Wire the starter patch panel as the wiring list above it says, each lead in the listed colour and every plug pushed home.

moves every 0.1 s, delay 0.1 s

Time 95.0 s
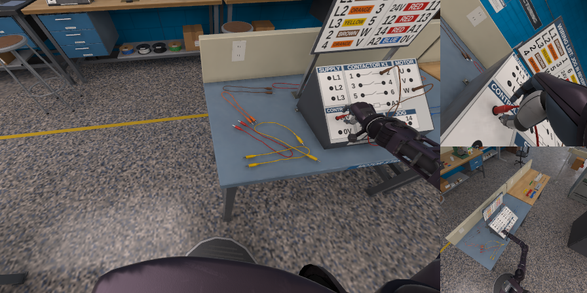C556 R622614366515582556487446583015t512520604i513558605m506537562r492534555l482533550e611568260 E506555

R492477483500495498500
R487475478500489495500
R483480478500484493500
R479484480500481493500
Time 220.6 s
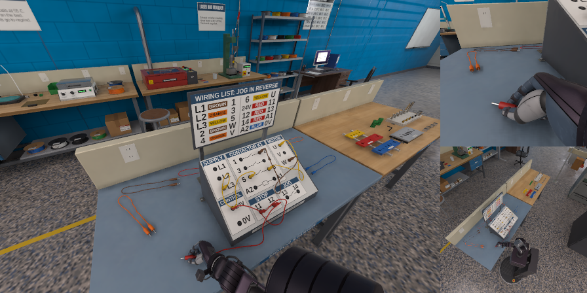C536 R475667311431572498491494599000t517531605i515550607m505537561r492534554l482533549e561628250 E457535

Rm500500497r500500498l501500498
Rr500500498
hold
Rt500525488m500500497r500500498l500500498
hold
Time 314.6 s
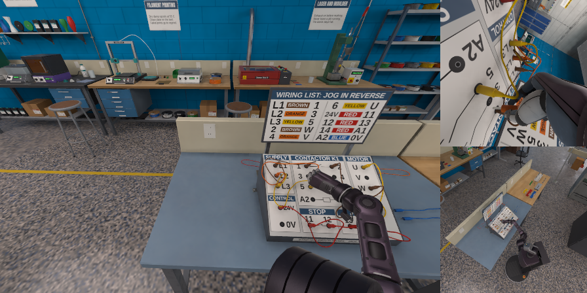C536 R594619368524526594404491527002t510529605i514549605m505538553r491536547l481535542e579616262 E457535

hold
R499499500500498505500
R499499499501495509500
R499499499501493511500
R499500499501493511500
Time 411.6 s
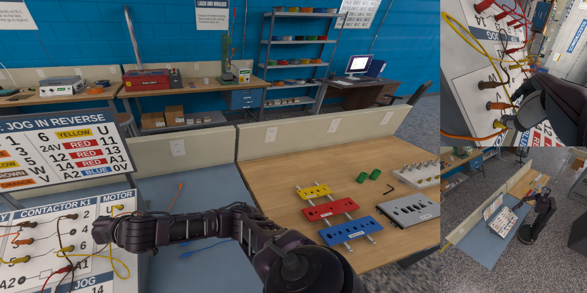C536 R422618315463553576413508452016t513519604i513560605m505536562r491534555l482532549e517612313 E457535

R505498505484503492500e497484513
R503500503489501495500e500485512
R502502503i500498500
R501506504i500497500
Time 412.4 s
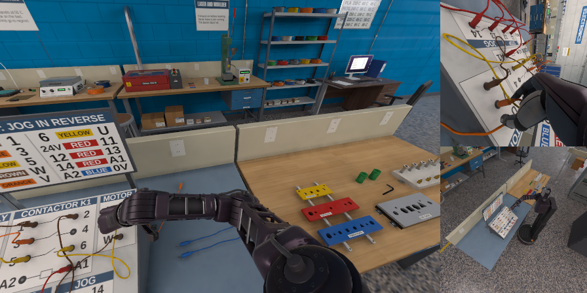C536 R424619318471572563412506452016t513520605i512560605m505536562r491534555l482532550e516606319 E457535

R499512508
R499508506500502497500
R500504504
R499502502i501495500
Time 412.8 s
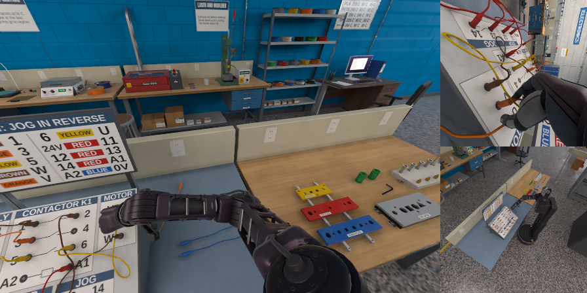C536 R424620319470572562412505452016t513520605i512560605m505536562r491534555l482532550e517607319 E457535

R497501500
R492501497i501495500
R489502495i501496500m500500501
R491502495
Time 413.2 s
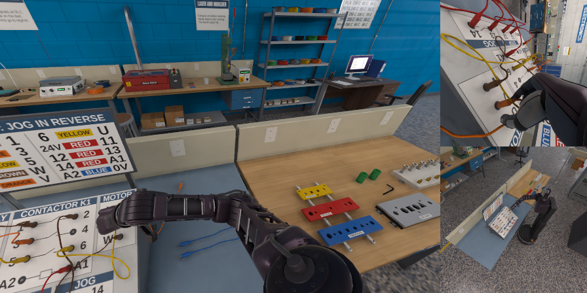C536 R423619317472573563412507453014t513520605i513557605m505536562r491534555l482532550e515606318 E457535

hold
Ri500502500
R499501499i500503500m499501502
hold
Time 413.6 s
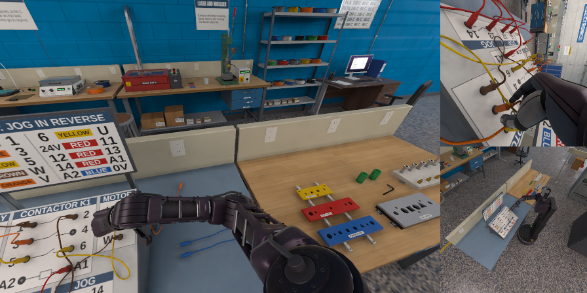C536 R421620316472573563412507453013t513520605i513555605m505536562r491534555l482532550e513607317 E457535

Ri499502500
hold
R502498499
R507494499500499500500i500501500
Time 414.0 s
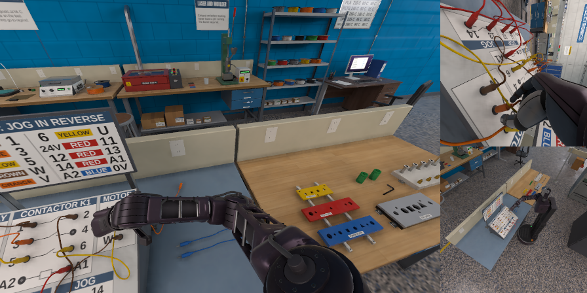C536 R421620316473573563412507453015t513520605i513558605m505537563r491534555l482532550e513607317 E457535

R509493500
R507496501m501500500
R504501502m501500499
R501503502
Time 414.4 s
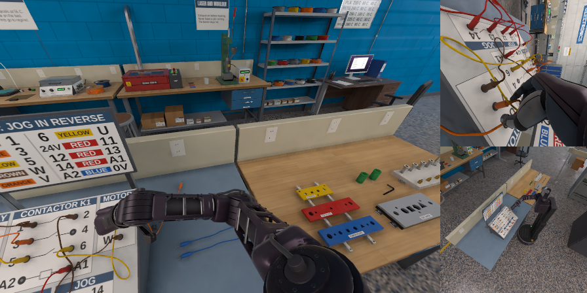C536 R424618316472573563412507452015t513520605i513559605m505537564r491534555l482532550e515606318 E457535

R500506503
R499509505
R499512506m500499500
R498516509i500499500
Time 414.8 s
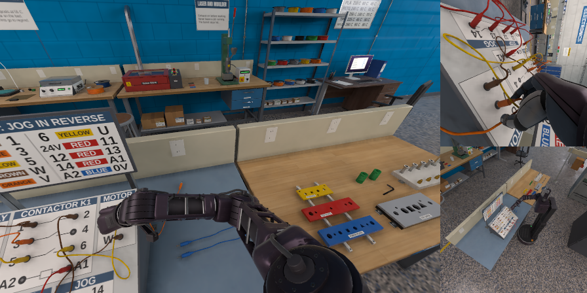C536 R424619318471573562413506452015t513520605i513559605m506537563r491534555l482532550e516606318 E457535

R498517510i500498500m499499500
R498516510
hold
Rt500504499i501498500
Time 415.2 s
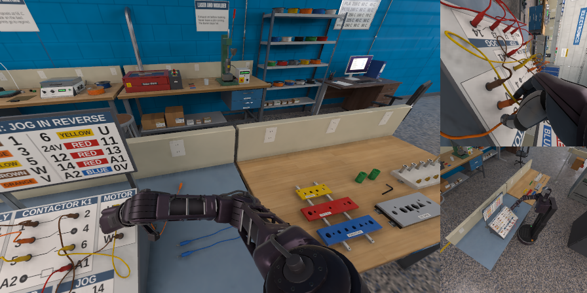C536 R423621319469572562413505451015t513520605i512559605m505536562r491534555l482532550e517607319 E457535

R499509507t500509498i501494499m500501498r500500499l500501499
R500504504t501513497i502489498m500500497r500500497l501500498
R500500501l501500498
R499498499m500500497l501500498
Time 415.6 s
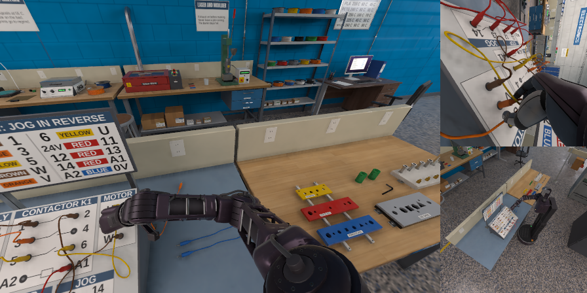C536 R423621319470572562413506451007t513528603i512559604m505537560r491534554l482533549e517607319 E457535

R497498497501501498500t500501500i502492499r500500498l500500498
R492499494t499497501i501495499m500500497r500500498l500500498
R491500493t498487503i499504501m500500505r500500502l500500503
Rr500500502l500501503
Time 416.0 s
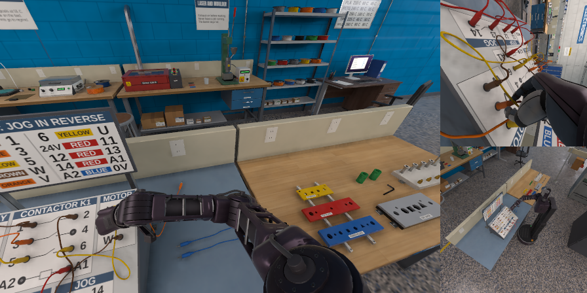C536 R422620317472573563412508452000t514532602i514553604m505536557r491534551l482533546e514606317 E457535

Rt500491501i499505501
Rr500500502l500500502
hold
hold
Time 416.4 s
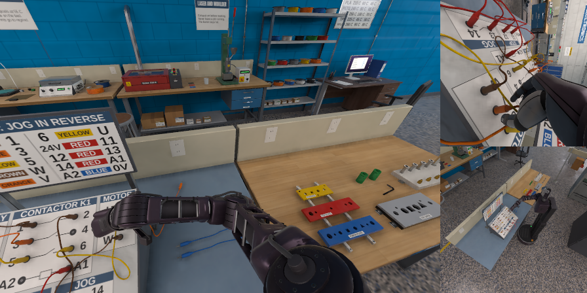C536 R421620316472573563412508452015t513520604i513559605m505536562r492534554l482533549e513607317 E457535

hold
hold
hold
R505487493e501491507
R512474488500501501500e503479516
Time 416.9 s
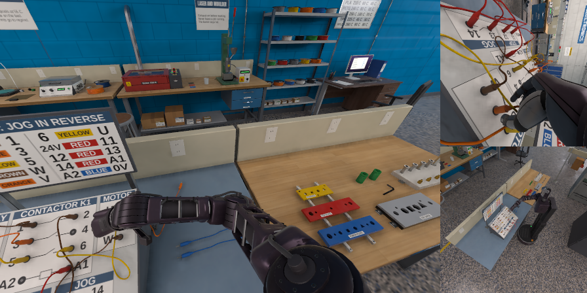C536 R421620316472573563412508452015t513520604i513559605m505536562r492534555l482533550e513607317 E457535

R526467490500504501500e513468524
R538469496500506501500e524462527
R547473503500507501500e536458526
R550480509499507501500e546457521
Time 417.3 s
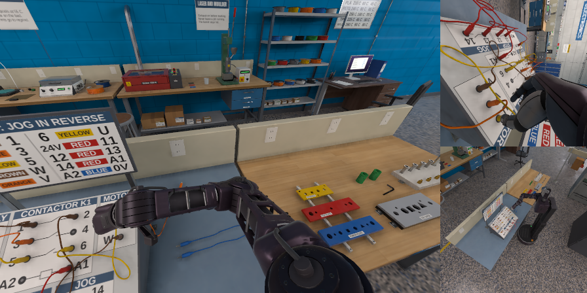C536 R430609313474572564410507456015t513520604i513559605m505536562r492534555l482533550e518596325 E457535

R550490517499507501500e555460513
R548499524499507500500e560470504
R543508530500507501500e560481495
R537515534500507501500e554491488
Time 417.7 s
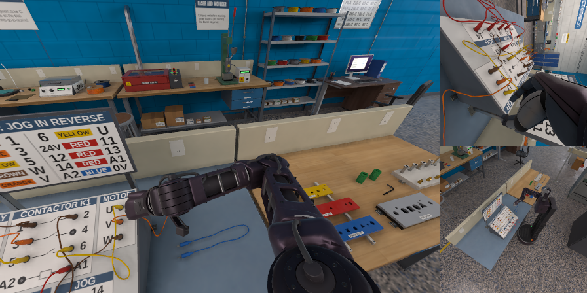C536 R450604320479572566406505465015t513520604i513559605m505536562r492534555l482533550e538580331 E457535

R532521538500507501500
R528525541500507501500
R524528542500507501500
R521530541500507501500
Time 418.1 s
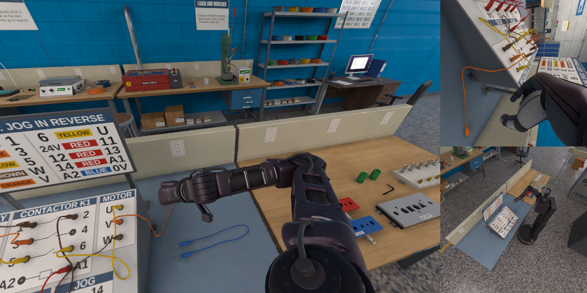C536 R464612336484572568403503474015t513520604i513559605m505536562r492534555l482533550e558577326 E457535

R518531540500507501500
R517531541500507501500
R517531541500507501500
R517532541500507501500
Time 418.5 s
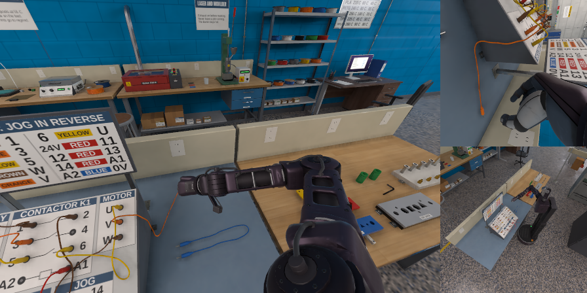C536 R472624353490572569401501484015t513520604i513559605m505536562r492534555l482533550e564577323 E457535

R516532540500507501500
R516530540500507501500
R515528537500506501500
R513523531500505501500
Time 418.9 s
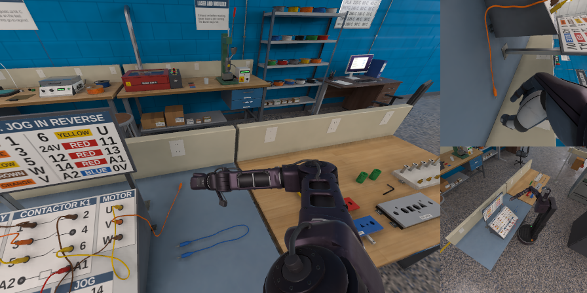C536 R479638370495572569400500494015t513520604i513559605m505536562r492534555l482533550e563580323 E457535

R508514518
R504505506
R500499499501501500500
hold
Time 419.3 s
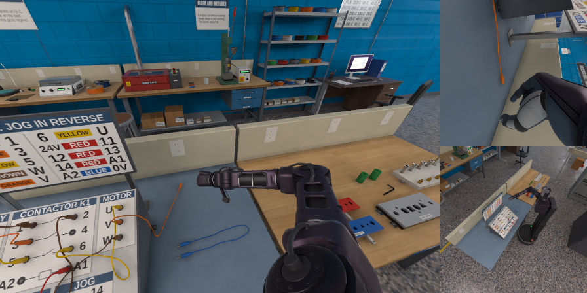C536 R483644379498573569400499498015t513520604i513559605m505536562r492534555l482533550e561583322 E457535

R499499499
hold
B503502500
B511508501
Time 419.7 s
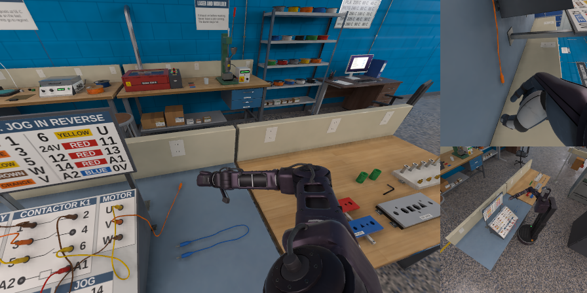C536 R483644379498572569400499499015t513520604i513559605m505536562r492534555l482533550e561584322 E457535

B524518503
B535527504
B544534505
B548537505
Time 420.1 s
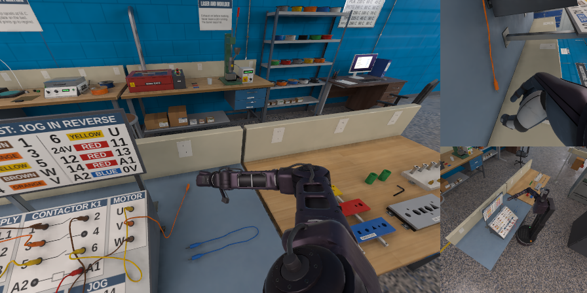C536 R482644379498572569400498499015t513520604i513559605m505536562r492534555l482533550e562584322 E457535

B549538505
B545535505
B538529504
B527520503
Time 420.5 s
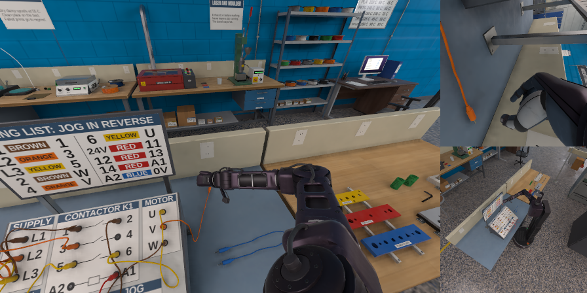C536 R483644379498572569400499499015t513520604i513559605m505536562r492534555l482533550e564584322 E457535

B515511502
hold
hold
hold
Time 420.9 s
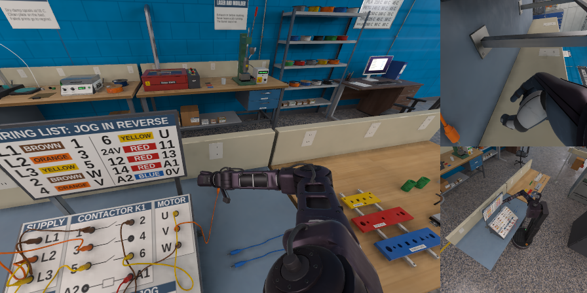C536 R484644379498572569400499499015t513520604i513559605m505536562r492534555l482533550e562583322 E457535

hold
hold
hold
hold
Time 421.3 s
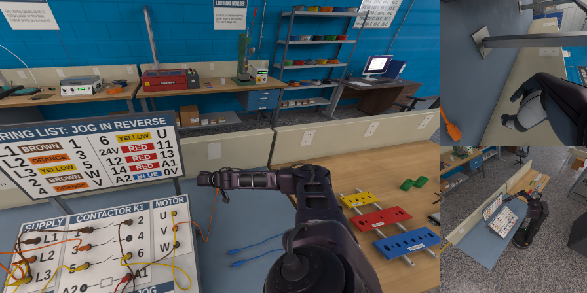C536 R483644379498572569400499499015t513520604i513559605m505536562r492534555l482533550e561584322 E457535

hold
R511504505501502500500
R522509511502504499500
R530517515502505499500
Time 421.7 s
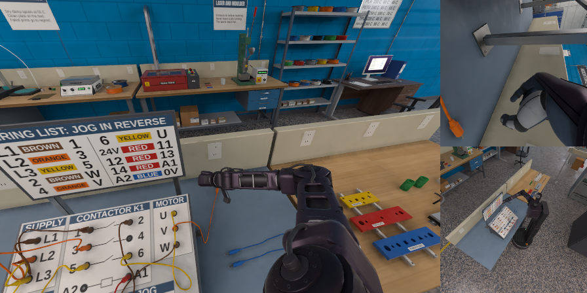C536 R486645381500572570400499501015t513520604i513559605m505536562r492534555l482533550e561584322 E457535

R530524514503505499500
R521528509503504499500
R510527503502503499500
R502517500
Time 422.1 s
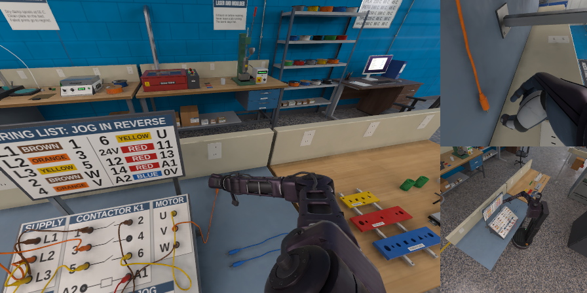C536 R496655386505569572400500507015t513520604i513559605m505536562r492534555l482533550e563589319 E457535

hold
hold
hold
R499507500501500502500
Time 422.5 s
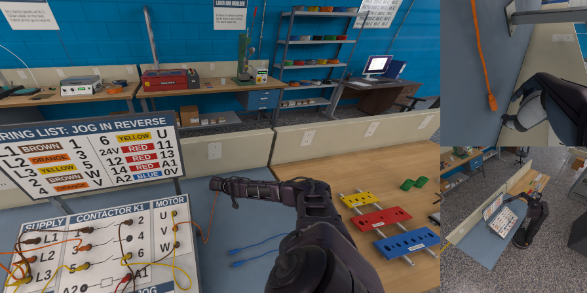C536 R496658386506569572400500508015t513520604i513559605m505536562r492534555l482533550e562592318 E457535

R498514500501501504500t500505499i501495499m500500499l500500499
R499517499501501504500t500499500i500501500m500501500l501500500
R499514499t500504500i500496500l500500499
R500512499t499497501i499502501m500500501l501500500
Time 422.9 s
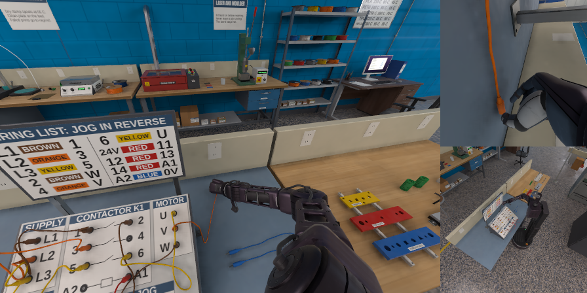C536 R496663386503568573400495508013t513522604i513558605m505537562r492534555l482533550e560598315 E457535

R500510499t500503499i500496499m500499500l500500499
R500506499t500499500i499500500m500500501l500500501
hold
R499501499t502499501i500501500
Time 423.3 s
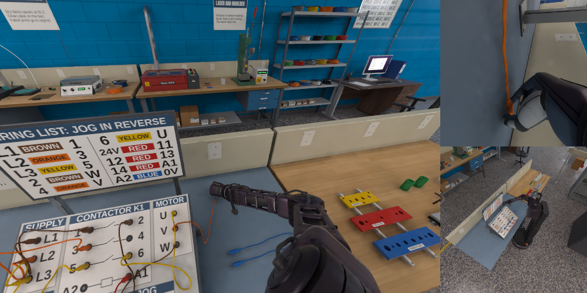C536 R496667386503568573400495508012t511522604i512556605m505536562r492534555l482533550e559602314 E457535

Rt502503501i501495500
hold
Rt502505500i500496500
R500501500t502506500i500495500
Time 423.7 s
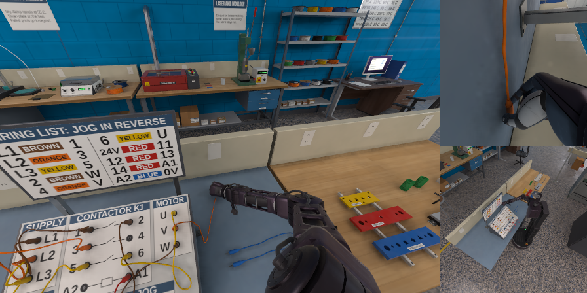C536 R496667386503568573400495508010t510523605i513554605m505537563r492534555l482533551e558602314 E457535

Rt502506500i500495500m500500499
Rt502505500i501494500
Rt502506500i501493500
Rt502502499i501496499
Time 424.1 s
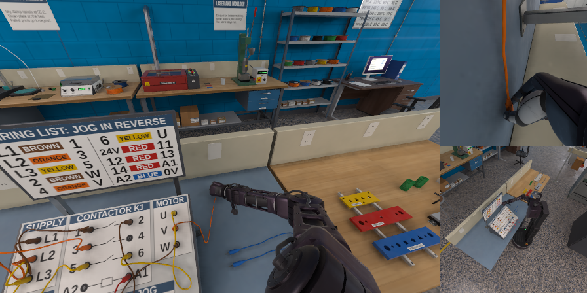C536 R496666386503568573400495508003t511528605i513551606m505537562r492534555l482533551e559602314 E457535

Rt502507498i501491497r500500499l500500499
Rt503512496i503487495m500500497r500500497l501500498
Rt503514495i503484494
Rl501500498
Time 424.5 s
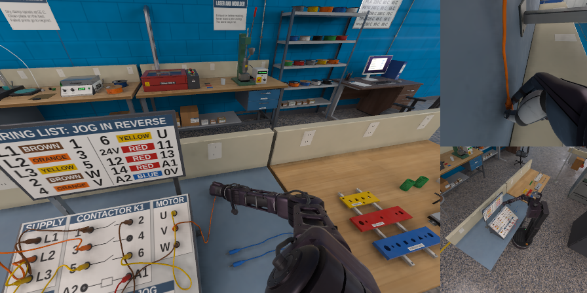C536 R496666386503568573400495508002t512529604i513550606m505537560r492534553l482533549e559602314 E457535

Rt502514496i503484494m500500497r500500498l501500498
Rr500500498
Rm500500497r500500498l500500498
hold
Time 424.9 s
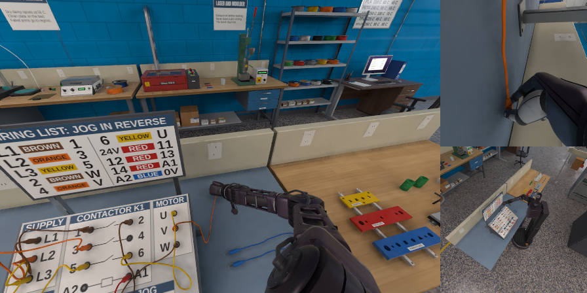C536 R496666387503568574400495508001t512530605i515550606m505537557r492534551l483533547e558602314 E457535

Rt502513495m500500498r500500498l500500498
hold
Rt503513495i500483493m500500498r500501498l500501498
hold
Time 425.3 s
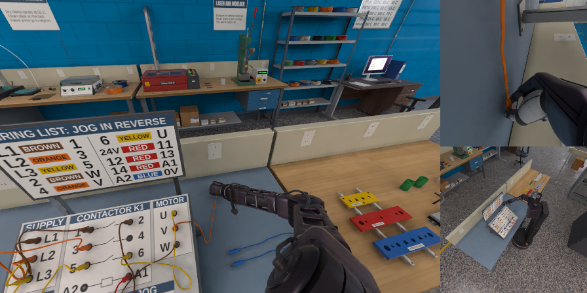C536 R496666387502568574400495508000t511530604i515550606m505537555r492533549l482533545e558602314 E457535

R499494497499500500500t505519492i503478490m500501498
R497479493497499501500t504521492i504478490r500501499l500501499
R493463487494498502500t504519493i504481492
R489454479491497503500t503516494i503483493
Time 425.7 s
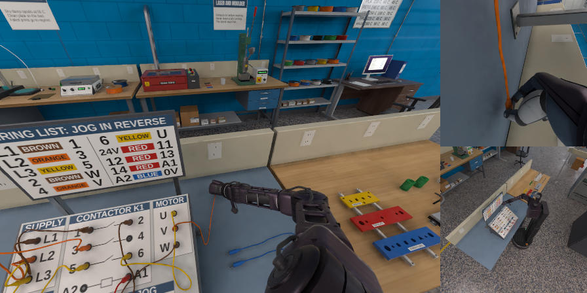C536 R495661384501570572400494508001t512530604i514549606m505538553r492535548l482534543e561599314 E457535

R487451473488496503500t504519493i504481492r499501499
R487452470487496504500t503521492i504479491
R487453469486496504500i504478490
R486454467486496504500t503521491
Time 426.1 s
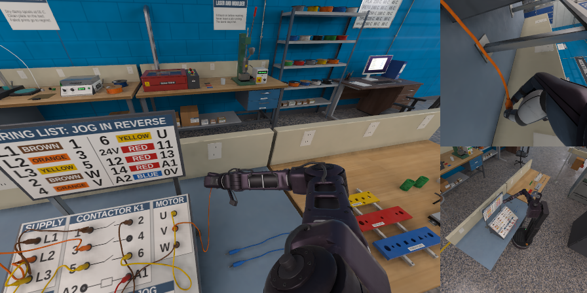C536 R490643374495580560401490504001t512530604i513549606m505538553r491536547l482535543e567580320 E457535

R485454466487496504500t504521491
R484455466487496504500
R483455466487495505500
R483455466487495505500
